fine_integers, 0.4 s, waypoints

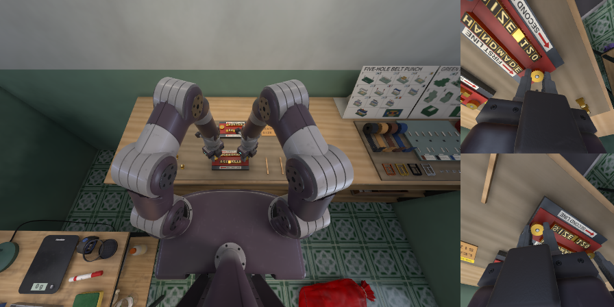R 371 -82 60, 0 0 -100, -67 74 0, 25. L 372 81 59, 0 0 -100, -67 74 0, 25. Base. Head 0 62. Camera 7 0 788, 47 0 -88, 0 -100 0
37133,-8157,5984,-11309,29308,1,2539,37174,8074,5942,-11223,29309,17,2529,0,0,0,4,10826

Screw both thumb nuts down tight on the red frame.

37125,-8147,6009,-8888,30111,-11,3539,37158,7994,6064,-8853,30125,32,4029,2,-13,0,11,10804
